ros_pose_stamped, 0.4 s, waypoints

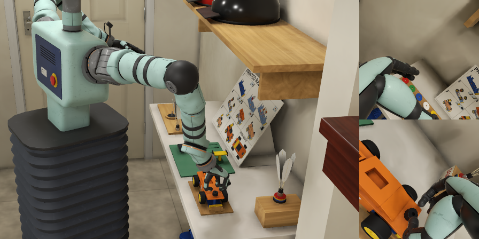R 270 -490 866, -8 3 -100, 93 -36 -8, 12, tips 14 22 90, 15 56 92, 6 37 55. L 428 297 1106, 35 -90 -26, -84 -42 34, 81, tips 13 10 103, 18 -89 104, 3 -89 105. Base. Camera -620 -1516 1747, 53 74 -42, 82 -57 3
right_pose: {position: {x: 0.2695, y: -0.4900, z: 0.8659}, orientation: {x: -0.823, y: -0.567, z: 0.026, w: 0.033}}
right_gripper: {position: 0.0121}
right_thumb: {thumb_x: 0.0143, thumb_y: 0.0217, thumb_z: 0.0904}
right_index: {index_x: 0.0147, index_y: 0.0560, index_z: 0.0916}
right_middle: {middle_x: 0.0056, middle_y: 0.0368, middle_z: 0.0552}
left_pose: {position: {x: 0.4277, y: 0.2969, z: 1.1057}, orientation: {x: 0.723, y: -0.324, z: 0.435, w: 0.428}}
left_gripper: {position: 0.0806}
left_thumb: {thumb_x: 0.0127, thumb_y: 0.0103, thumb_z: 0.1033}
left_index: {index_x: 0.0178, index_y: -0.0890, index_z: 0.1043}
left_middle: {middle_x: 0.0034, middle_y: -0.0895, middle_z: 0.1053}
base: {forward: 0.0000, left: 0.0000, turn_left: 0.000}

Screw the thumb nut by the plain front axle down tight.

right_pose: {position: {x: 0.2702, y: -0.4900, z: 0.8668}, orientation: {x: -0.579, y: -0.810, z: 0.075, w: 0.057}}
right_gripper: {position: 0.0126}
right_thumb: {thumb_x: 0.0139, thumb_y: 0.0216, thumb_z: 0.0903}
right_index: {index_x: 0.0144, index_y: 0.0566, index_z: 0.0918}
right_middle: {middle_x: 0.0056, middle_y: 0.0370, middle_z: 0.0612}
left_pose: {position: {x: 0.4281, y: 0.2966, z: 1.1058}, orientation: {x: 0.723, y: -0.324, z: 0.435, w: 0.428}}
